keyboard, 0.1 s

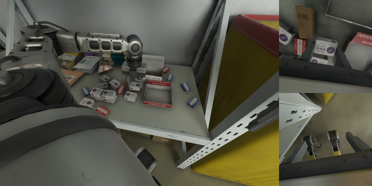R 271 192 55, 0 100 0, 69 0 -73, 110. L -23 371 424, 0 100 0, 98 0 -19, 55. Base. Head 47 46. Camera 920, 0 72 70, 100 0 0

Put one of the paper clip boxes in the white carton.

L> d1 r18 w2 x3
